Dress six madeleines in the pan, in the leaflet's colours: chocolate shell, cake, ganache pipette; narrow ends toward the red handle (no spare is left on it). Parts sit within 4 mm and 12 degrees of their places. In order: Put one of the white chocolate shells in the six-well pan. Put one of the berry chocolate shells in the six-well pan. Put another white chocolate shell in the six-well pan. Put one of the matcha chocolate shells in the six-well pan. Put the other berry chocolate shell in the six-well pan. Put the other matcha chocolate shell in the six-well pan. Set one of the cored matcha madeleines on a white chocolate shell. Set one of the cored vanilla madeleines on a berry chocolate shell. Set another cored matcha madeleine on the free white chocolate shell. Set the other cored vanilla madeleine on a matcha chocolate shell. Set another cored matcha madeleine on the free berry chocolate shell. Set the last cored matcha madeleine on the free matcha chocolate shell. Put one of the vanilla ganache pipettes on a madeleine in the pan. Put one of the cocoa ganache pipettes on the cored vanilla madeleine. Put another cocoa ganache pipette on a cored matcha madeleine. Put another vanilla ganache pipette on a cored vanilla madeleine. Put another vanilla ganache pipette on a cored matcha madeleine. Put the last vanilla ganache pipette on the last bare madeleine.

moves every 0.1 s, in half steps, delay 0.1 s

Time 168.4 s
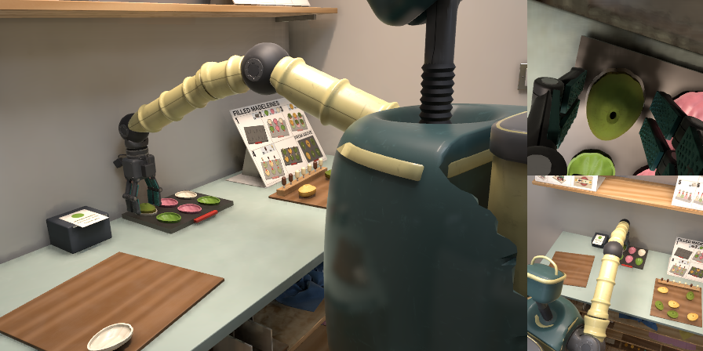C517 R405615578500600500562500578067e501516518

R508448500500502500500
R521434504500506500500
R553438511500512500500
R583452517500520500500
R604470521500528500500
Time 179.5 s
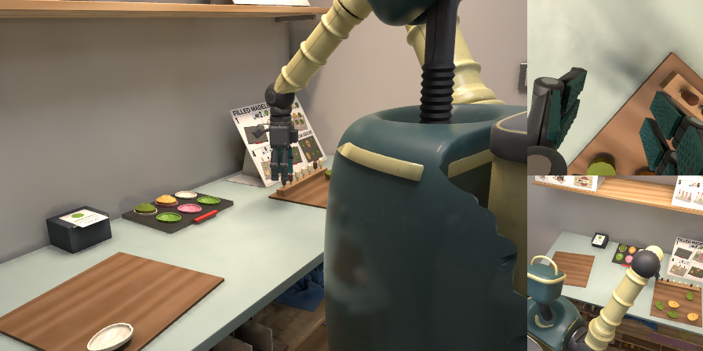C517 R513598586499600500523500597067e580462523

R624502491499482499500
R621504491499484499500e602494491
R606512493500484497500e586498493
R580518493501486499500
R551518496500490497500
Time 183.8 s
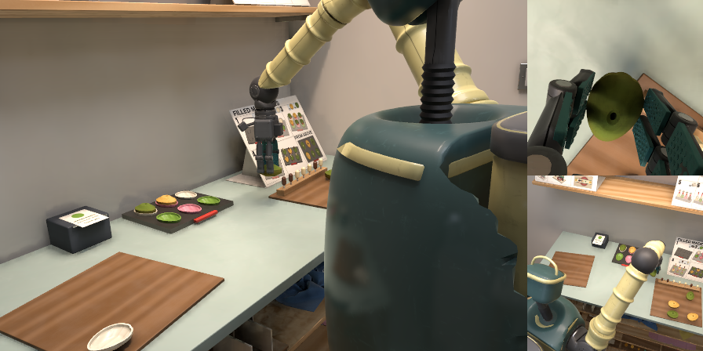C517 R499594595500600499529500596052e569468527

R385500529501518501500
R383500527501518501500
R383500525501518501500
R383502525501518501500
R385504526501516501500
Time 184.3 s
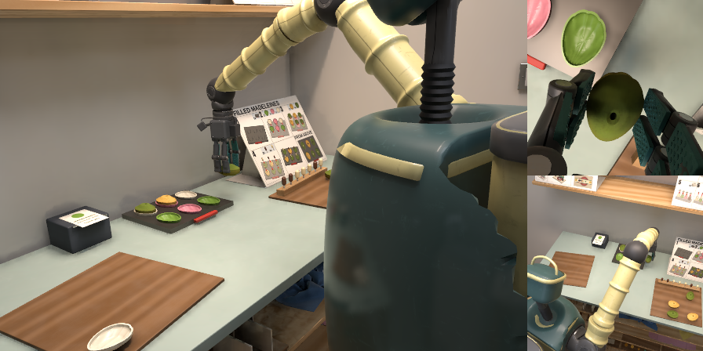C517 R464594603501600499546500589052e544481529

R387510523501516501500
R392516521501518501500
R409520518501516501500
R427520516503514503500
R452516513503510503500
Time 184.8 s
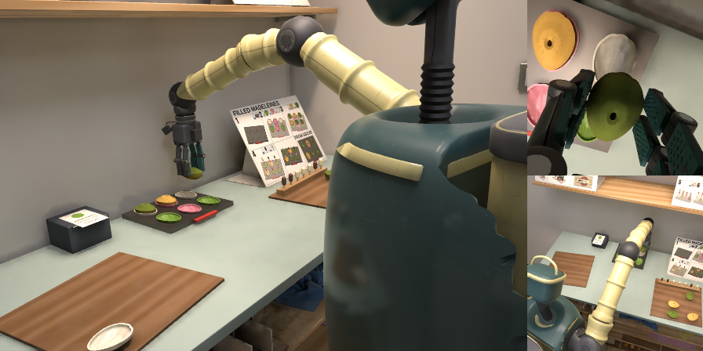C517 R435598609501600499558500581052e522503532

R475508509501506501500
R490504505
hold
R501500499
hold
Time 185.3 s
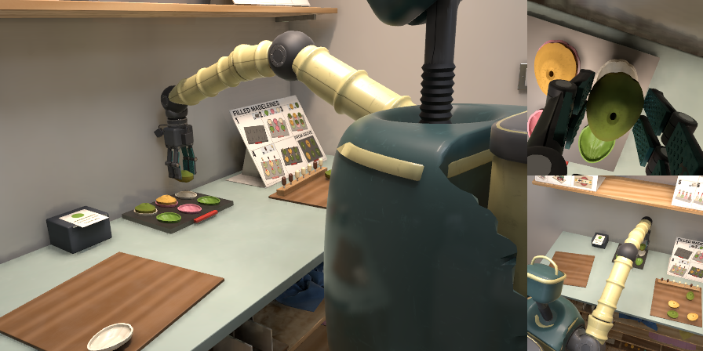C517 R430600610500600500562500579052e516511533

hold
hold
R501500501
hold
hold
R500500500
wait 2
R500522500
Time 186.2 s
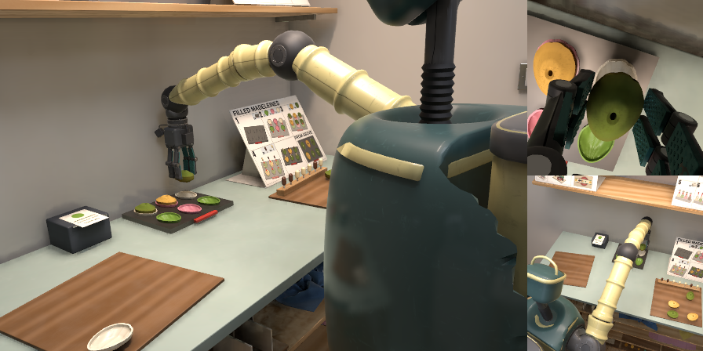C517 R430600610500600500562500579052e517511533

R500544500500502500500
R499554499
R499546499
R501536499
R501528499
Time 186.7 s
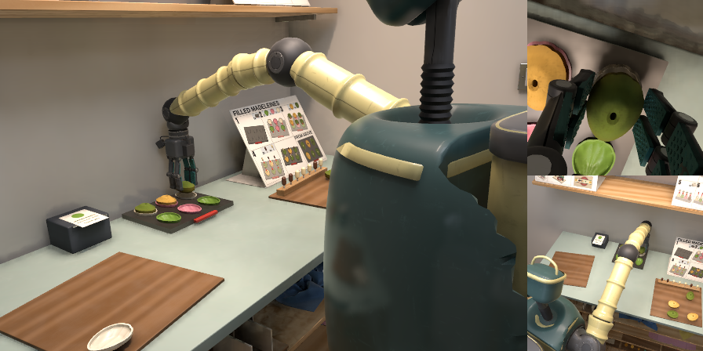C517 R430610610500600500562500578052e515515534

R500518500
R500510500
R500504500
R500502500500500500514
hold
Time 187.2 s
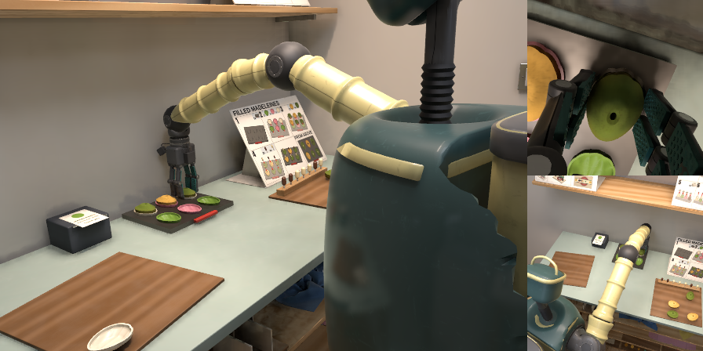C517 R430615610500600500562500578052e515517535

hold
hold
hold
hold
R500486497
R501470499
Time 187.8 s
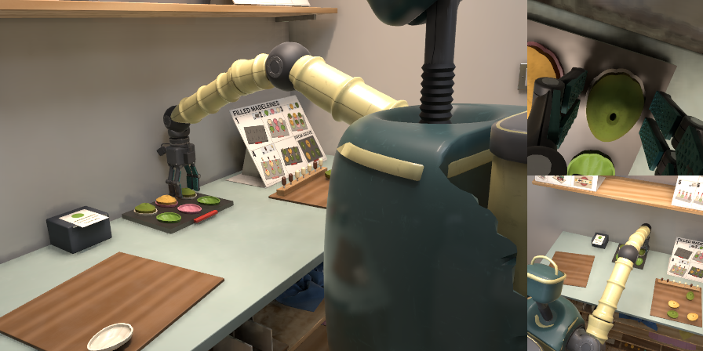C517 R430615610500600500562500578066e515517535

R510446498500498500500
R523434499500494500500
R555438497500486500500
R586450496500478500500e572416499
R609468495500468500500e589416507
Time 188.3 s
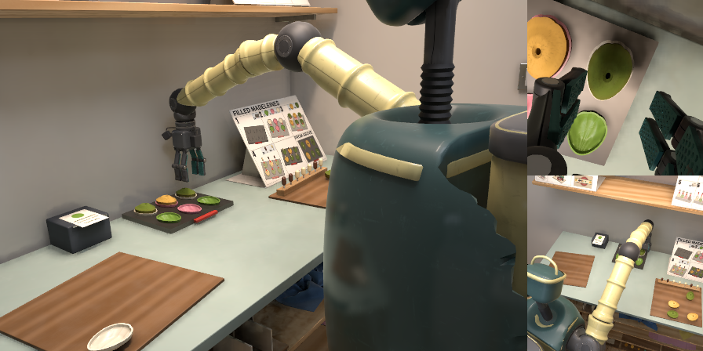C517 R439601610500600500556500583066e521506533

R620486495499460499500
R621496494499458499500
R621498494499458499500
R624498494499458499500
R624498494500458497500
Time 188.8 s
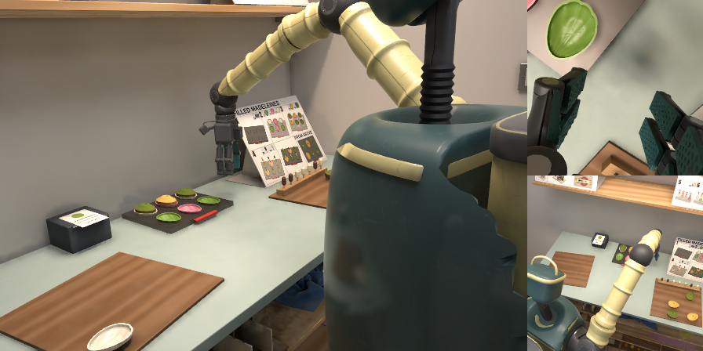C517 R471598608499600500522500598066e547486536

R624500494500458497500
R621500494499458499500
R623500495499458499500
R623498495499458499500
R621498494499458499500
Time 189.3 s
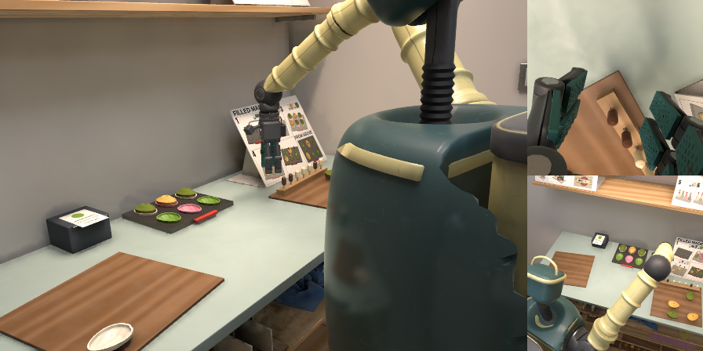C517 R505598607499600500481500598066e577476539

R621498494500458497500
R623500495500458497500
R623500495499458499500e627506499
R621502494499458499500e629512495
R617506495499460499500e619516491
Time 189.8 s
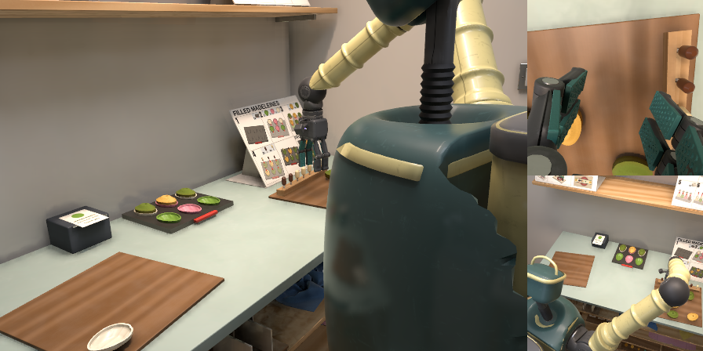C517 R538598605499600500444500583066e611474539

R599512494500462497500e599520492
R578518496500466497500
R551516499500478497500
R528512499500488497500
R511506500501494499500
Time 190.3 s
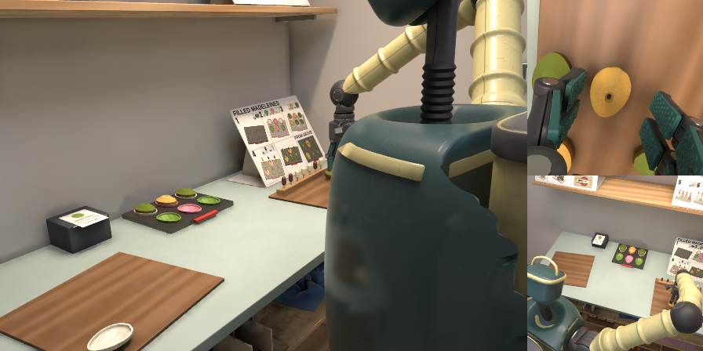C517 R559602604499600500423500563066e636479537

R503502500500498500500
hold
hold
R500516503500502500495
R502532504
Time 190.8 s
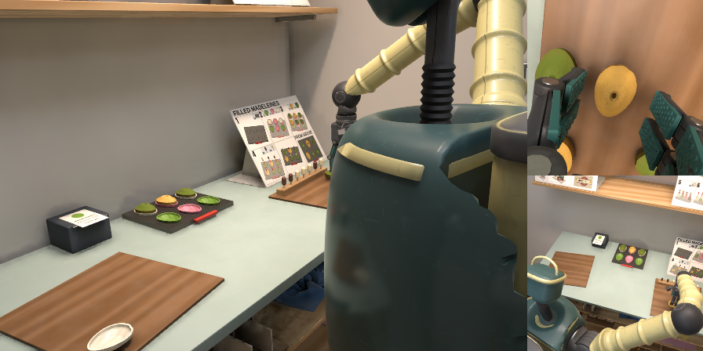C517 R561603604500600500421500561066e638480537

R502544504500502500500
R500546503
R500538500
R499526499
R499514499
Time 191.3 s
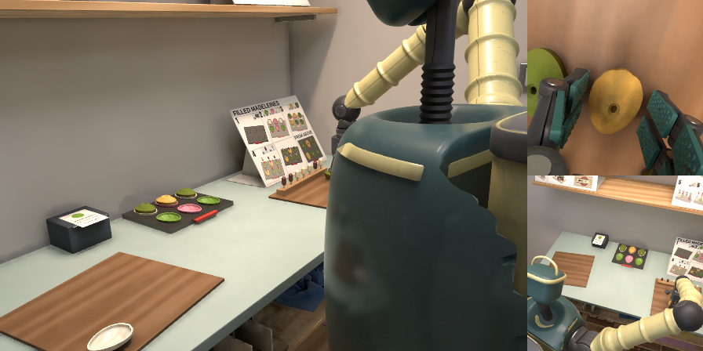C517 R561614605500600500422500562061e634484542

R500508497
hold
hold
R499498499500500500487
hold
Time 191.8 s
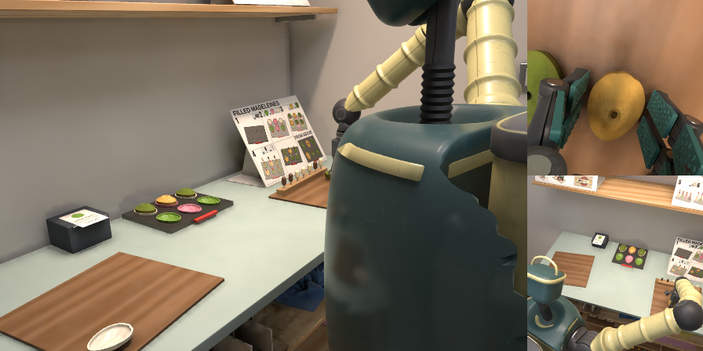C517 R561616605500600500422500562061e634484543

R500500500
hold
hold
hold
R499486499
R497470500
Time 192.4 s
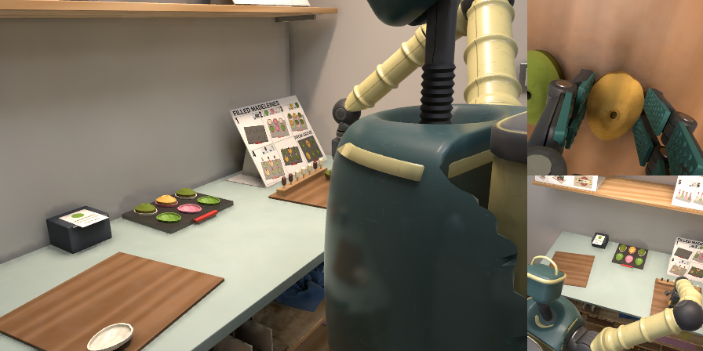C517 R561616605500600500422500562052e634484543

R491444497501502499500
R480424492501506499500e502472472
R453420483500514500500
R427436475499522499500
R402460470499530499500
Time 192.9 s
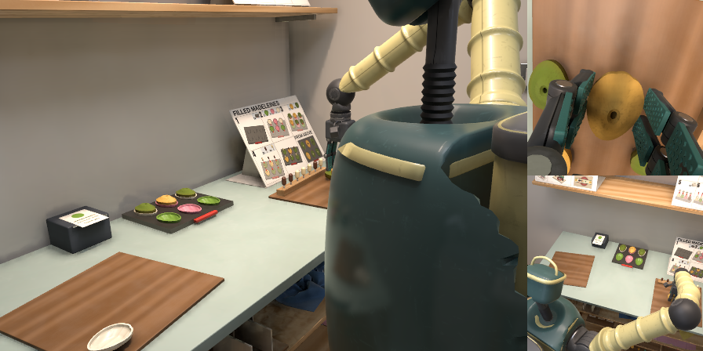C517 R554599603500600500427499568052e633478537

R387480465500534500500
R384492462501536501500
R384498462500538503500
R382500462499538501500
R380500464499538501500
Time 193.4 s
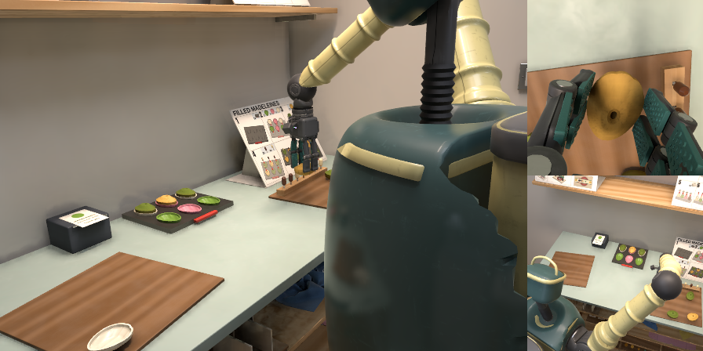C517 R524594593501600500454500589051e605468533

R381500462500538503500
R384500462501538501500
R383500461501538501500
R382502462501538501500
R382500465500538503500
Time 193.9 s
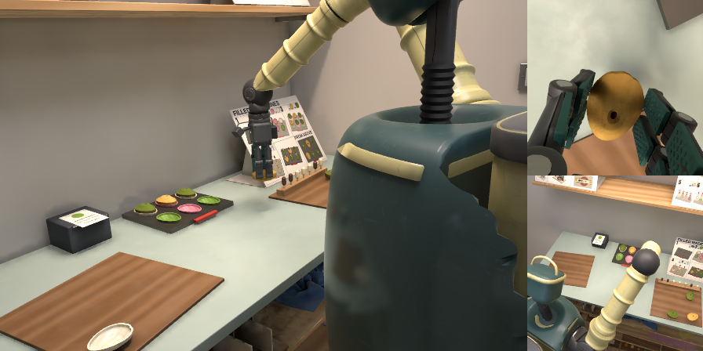C517 R491595583501600500488500599052e573466526

R384500465499536501500e406516474
R383500464499538501500e404520470
R383500464501538501500e404522462
R384500462501536501500
R384500462501536501500
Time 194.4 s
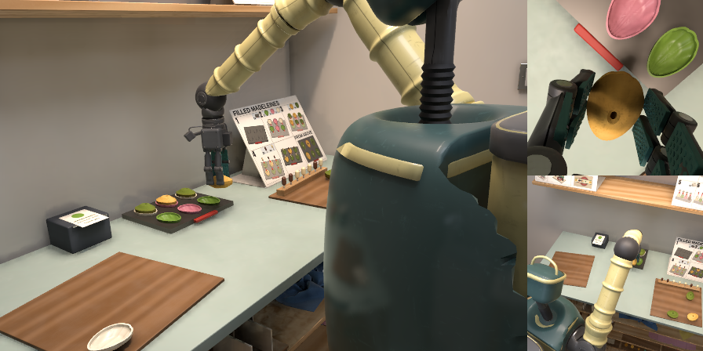C517 R459595573501600500524500597051e545471516

R387504465501538501500
R390508465501538501500
R407516470499534501500
R427522478500528503500
R454520487500520503500e466526492
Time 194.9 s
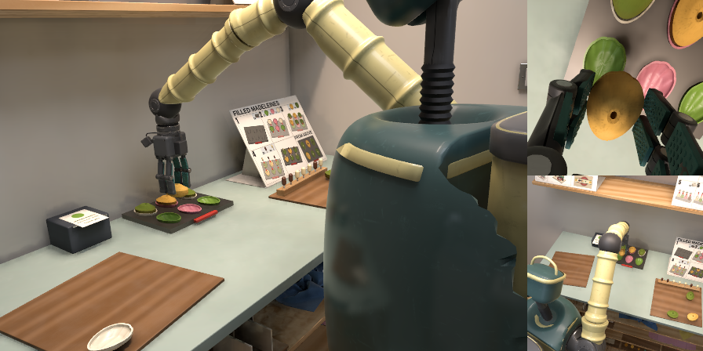C517 R430597563501600500555500583051e520482506

R474514492501512501500e485516505
R490506496501506501500
hold
hold
hold
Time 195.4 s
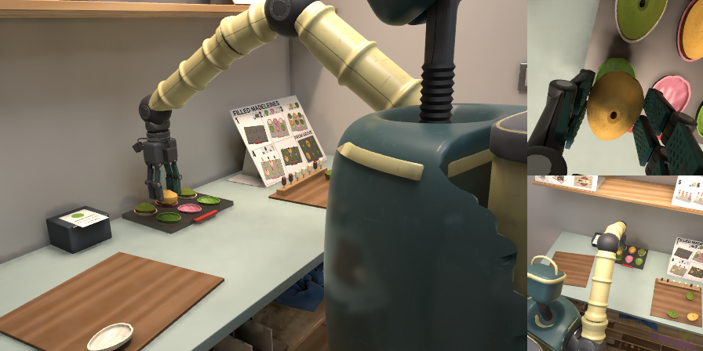C517 R425600561500600500562500579052e515486505

R500522500
R500544500
R500552500
R500546500500500500500
R501536499
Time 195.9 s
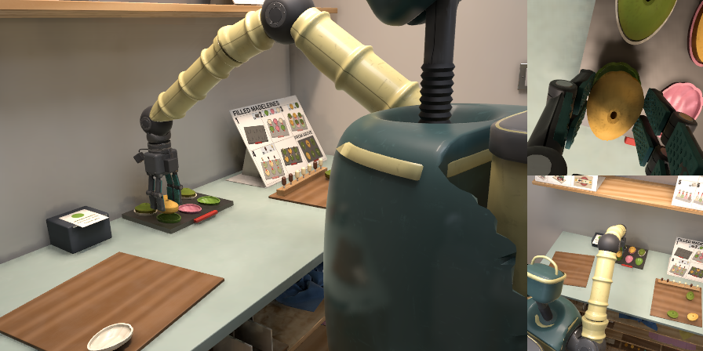C517 R425609562500600500562500579052e513489507

R500528500
R500518500
R500512500
R501506499
R500504500500500500515
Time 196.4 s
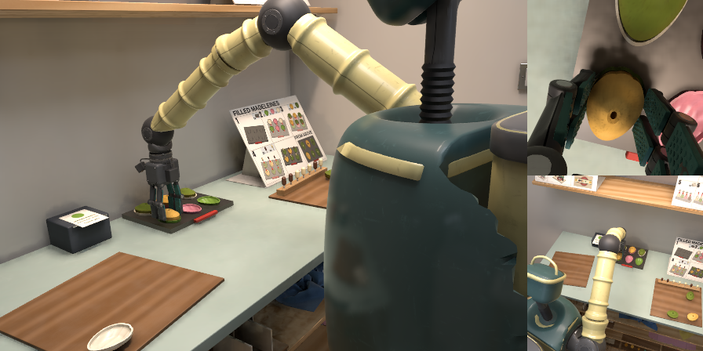C517 R425615562500600500562500579052e511492508

hold
hold
hold
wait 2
R501486499
R503470500
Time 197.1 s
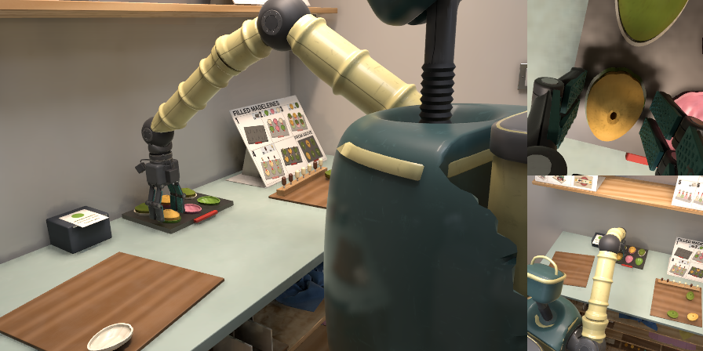C517 R425615562500600500562500579067e511492508

R507448504
R517434511
R545438528
R573454545500502500500
R592472557500504500500
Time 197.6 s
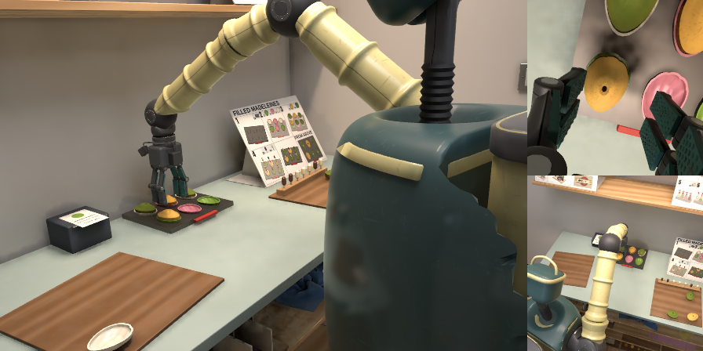C517 R430602565500600500562500579067e518485507

R599486561499504499500
R602494561499504499500
R604498562
R604500562500504500500
R601498562501504499500
